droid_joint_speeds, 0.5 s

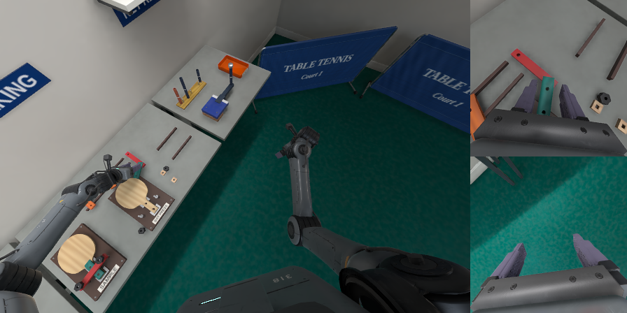R joints 8 -3 16 94 33 -94 109, 472 -355 95, 17 9 -98, 37 -93 -2, 94. L joints 43 56 -74 66 -21 -1 -109, 594 451 65, 58 -17 -80, -29 -96 0, 46. Torso joints 577. Base. Camera 214 -14 864, 35 -9 -93, -24 -97 0

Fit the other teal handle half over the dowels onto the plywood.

[0.00, 0.00, 0.00, 0.00, 0.00, 0.00, 0.00, 0.00, -0.01, -0.01, 0.00, -0.02, 0.01, 0.01, -0.01, 0.51, 0.000, 0.000, 0.000, 0.000]
